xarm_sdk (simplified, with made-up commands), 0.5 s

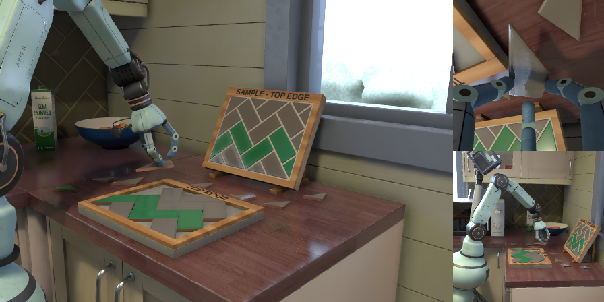R 459 105 79, 29 -19 -94, 79 60 13, 36, tips 0 -30 147, 23 18 146, -17 10 143. Base. Camera -263 -803 359, 71 66 -22, 68 -73 1
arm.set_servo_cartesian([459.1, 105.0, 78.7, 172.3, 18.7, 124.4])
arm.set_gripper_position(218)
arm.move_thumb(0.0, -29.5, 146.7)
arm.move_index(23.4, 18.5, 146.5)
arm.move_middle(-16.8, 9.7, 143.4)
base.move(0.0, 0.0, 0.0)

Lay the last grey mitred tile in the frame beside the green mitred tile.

arm.set_servo_cartesian([359.9, 24.4, 75.9, 173.2, 18.6, 113.7])
arm.set_gripper_position(131)
arm.move_thumb(0.0, -22.7, 143.9)
arm.move_index(16.2, 9.7, 143.7)
arm.move_middle(-17.4, 10.4, 142.6)
base.move(0.1, 0.1, 0.0)
